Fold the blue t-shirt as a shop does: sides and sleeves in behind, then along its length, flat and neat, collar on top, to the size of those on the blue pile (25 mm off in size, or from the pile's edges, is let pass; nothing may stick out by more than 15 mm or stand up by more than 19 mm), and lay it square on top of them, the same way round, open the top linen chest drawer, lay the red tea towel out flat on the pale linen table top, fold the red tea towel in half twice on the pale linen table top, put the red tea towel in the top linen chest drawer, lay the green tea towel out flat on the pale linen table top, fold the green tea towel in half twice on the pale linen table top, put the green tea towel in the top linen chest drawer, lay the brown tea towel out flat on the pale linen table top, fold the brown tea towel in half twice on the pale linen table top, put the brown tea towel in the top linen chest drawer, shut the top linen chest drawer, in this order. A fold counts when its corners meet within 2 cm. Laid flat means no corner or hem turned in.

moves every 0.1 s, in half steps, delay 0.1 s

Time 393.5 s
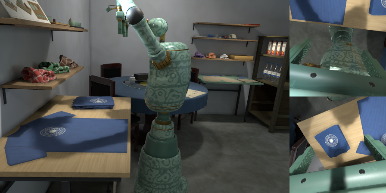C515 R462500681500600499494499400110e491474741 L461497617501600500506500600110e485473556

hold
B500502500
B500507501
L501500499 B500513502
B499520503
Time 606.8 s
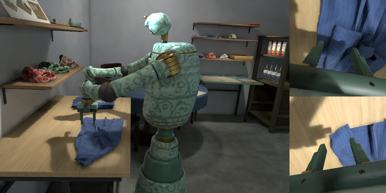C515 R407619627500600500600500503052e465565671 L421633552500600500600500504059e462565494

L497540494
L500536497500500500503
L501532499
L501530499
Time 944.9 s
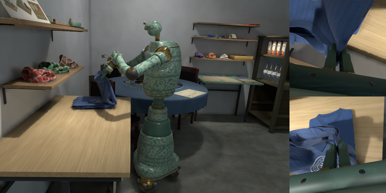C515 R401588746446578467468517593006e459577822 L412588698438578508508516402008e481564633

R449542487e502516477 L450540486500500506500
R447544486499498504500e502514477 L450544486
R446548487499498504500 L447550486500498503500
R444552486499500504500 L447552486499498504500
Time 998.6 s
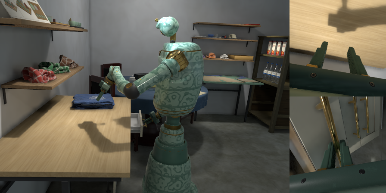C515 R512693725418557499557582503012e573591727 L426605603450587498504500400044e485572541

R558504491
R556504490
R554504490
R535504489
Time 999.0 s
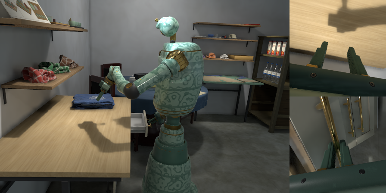C515 R523693726418557499556582503012e576590726 L426605603450587498504500400044e485572541

hold
hold
hold
R515502490
R525502494
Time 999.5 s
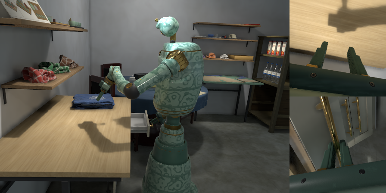C515 R525693726418557499557582503012e577589726 L426605603450587498504500400044e485572541

R532502495
R532500498
R534500499
R531500502
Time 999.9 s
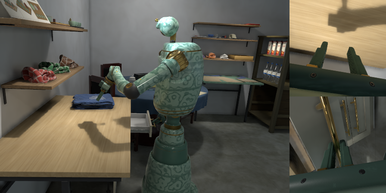C515 R531693726418557499557582503012e578589725 L426605603450587498504500400044e485572541

R521500501
hold
hold
hold
R511500500
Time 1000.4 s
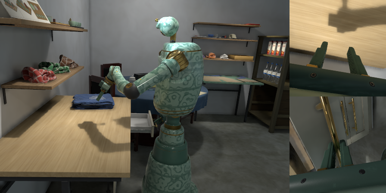C515 R533693726418557499557582503012e579589725 L426605603450587498504500400044e485572541

R521500501
R528500502
R527500501
hold
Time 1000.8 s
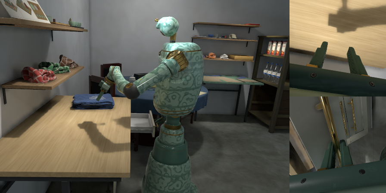C515 R537693727418557499557582503012e580589724 L426605603450587498504500400044e485572541

R507500501
hold
hold
R510500501
R518500501
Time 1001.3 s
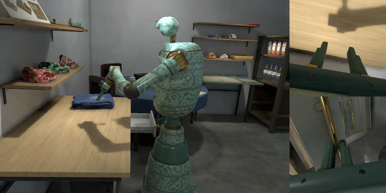C515 R539693727418557499557582503012e580589723 L426605603450587498504500400044e485572541

R526500502
R524500501
R516500501
hold
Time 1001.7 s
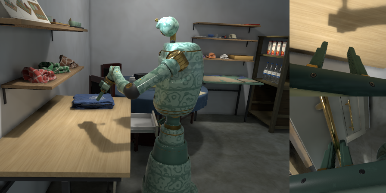C515 R543692727418557499557582503012e581590722 L426605603450587498504500400044e485572541

hold
R510500501
R518500501
R526500502
R524500501
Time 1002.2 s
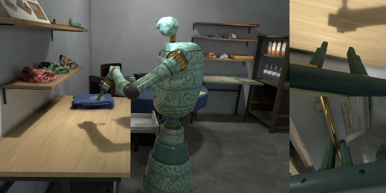C515 R545692727418557499557582503012e581590721 L426605603450587498504500400044e485572541

R516500501
hold
hold
R510500501
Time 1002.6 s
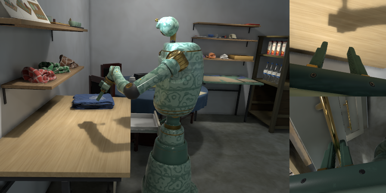C515 R547692727418557499557582503012e581590721 L426605603450587498504500400044e485572541

R518500501
R524500501
R524500501
R516500501
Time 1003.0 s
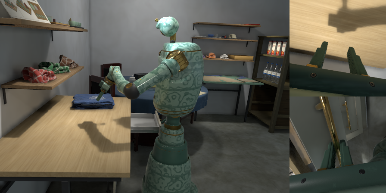C515 R551692727418557498557582503012e581591719 L426605603450587498504500400044e485572541

hold
hold
R510500501
R518500501
R526500502
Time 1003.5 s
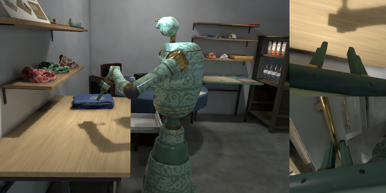C515 R553692727418557498557582503012e581592718 L426605603450587498504500400044e485572541

R524500501
hold
R506500500
R503500500496502499500
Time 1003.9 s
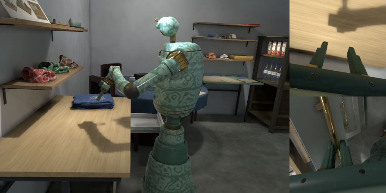C515 R556692728418557498557582503012e581593716 L426605603450587498504500400044e485572541

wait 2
R510500501
R520500502
R526500502
R524500501
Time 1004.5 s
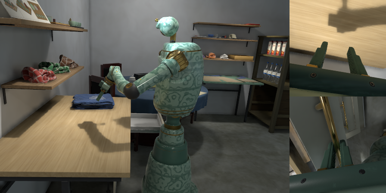C515 R559692728418557498557582503012e580595713 L426605603450587498504500400044e485572541

hold
R506500500
R503500500
hold
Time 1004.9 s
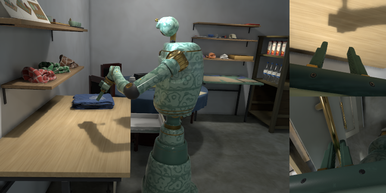C515 R561692728418557498557582503012e579596711 L426605603450587498504500400044e485572541

hold
R510502501497502492500
R514502502497500486500
R517502502497498480500
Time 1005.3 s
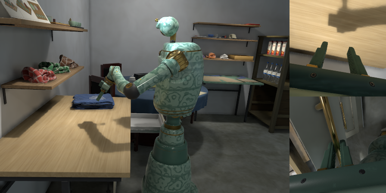C515 R561692728420560499560580503012e583592716 L426605603450587498504500400044e485572541

R516502501497498480500
R517502502497498480500
R516502501495498482500
R513502501497498486500
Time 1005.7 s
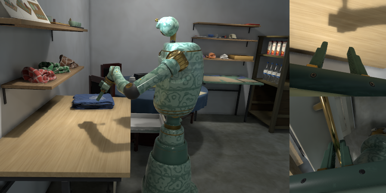C515 R564693728428569498569572504012e588584723 L426605603450587498504500400044e485572541

hold
hold
hold
R513500501
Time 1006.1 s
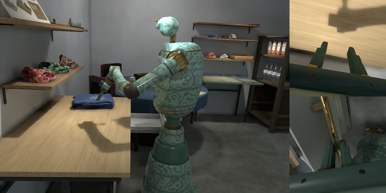C515 R565693728430572497571570504012e588583724 L426605603450587498504500400044e485572541

R521500501
R526500502
R521500501
R516500501
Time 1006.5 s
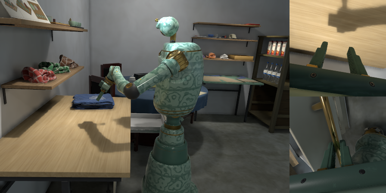C515 R569693728430572497572570504012e588584723 L426605603450587498504500400044e485572541

hold
hold
hold
R510500501
R518500501
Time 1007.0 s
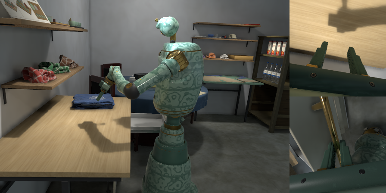C515 R570693728430572497572570504012e588584722 L426605603450587498504500400044e485572541

R524500501
R524500501
hold
hold
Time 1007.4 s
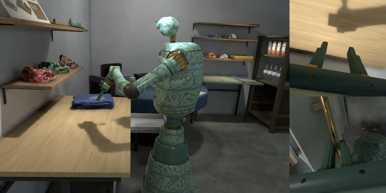C515 R574693729430572497572570504012e588586720 L426605603450587498504500400044e485572541

R503500500
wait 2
R513500501
R521502501
R526502502
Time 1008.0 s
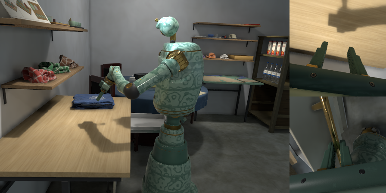C515 R576693729430572497572570504012e588587718 L426605603450587498504500400044e485572541

R521502501
R514502500
R507502501
hold
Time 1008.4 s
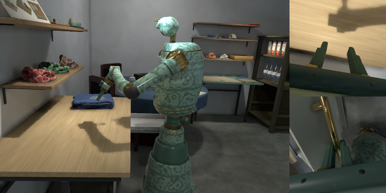C515 R579692729430572496572570505012e587589716 L426605603450587498504500400044e485572541

hold
R501502501499502499528
hold
hold
